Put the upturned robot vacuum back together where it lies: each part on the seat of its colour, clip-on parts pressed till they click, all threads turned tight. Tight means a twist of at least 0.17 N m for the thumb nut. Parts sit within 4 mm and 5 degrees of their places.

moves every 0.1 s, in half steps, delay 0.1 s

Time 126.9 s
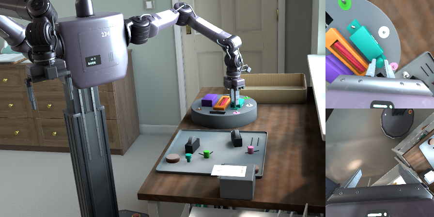C519 R405598561500600500581500559110e340516600 L572671734500600500535500406022e516561763

L494498499500604500500
L494498501500602500500
L494498501500602500500
L494498501500604500500
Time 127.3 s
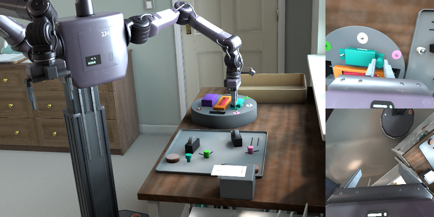C519 R405598561500600500581500559110e340516599 L572671734500600500457500410022e516560762

L494498501500604500500e502496498
L494496501500602500500
L494496501500602500500
L494496501500604500500
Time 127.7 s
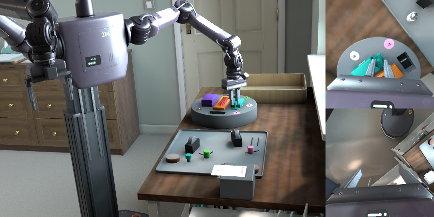C519 R405598562500600500581500559110e340516600 L572671734500600500403500477022e517558761

L496496501500596500510e505496495
L496496501500560500509
hold
hold
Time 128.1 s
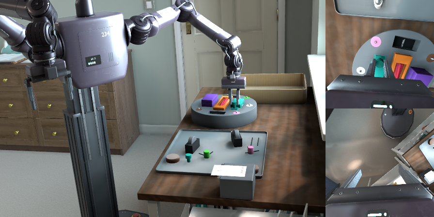C519 R405598561500600500581500559110e340516599 L572671734500600500405500533026e517557761

hold
hold
L498500500
hold
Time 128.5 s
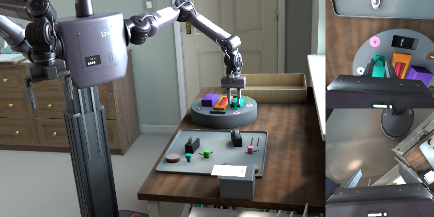C519 R405598561500600500581500559110e340516599 L572671734500600500405500532032e517557761

hold
hold
hold
L498498500500454500500
L498498500500408500500
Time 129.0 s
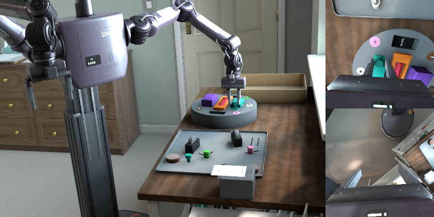C519 R405598561500600500581500559110e340516599 L572671734500600500404500527031e517557761

L498498500500394500500e495514507
L498498500500392500500
L498496500500392500500
L497498503502392500500
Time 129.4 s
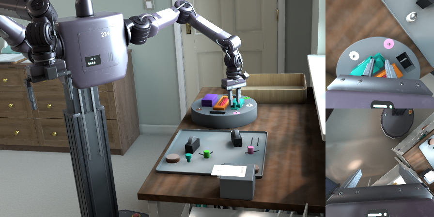C519 R405598562500600500581500559110e340516599 L572671734500600499420499440031e516559762

L498498500502392500500
L498498498500392500500
L498498500500392500500e497510505
L497498503500392500500
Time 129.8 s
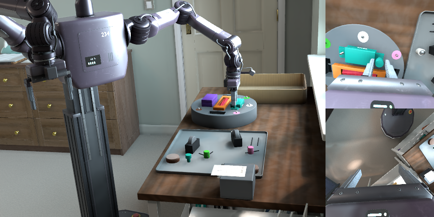C519 R405598561500600500581500559110e340516599 L572671734500600500480500402031e516560762

L498498500500392500500
L498498500500392500500e497512505
L498498498500392498500
L496498501500392500500
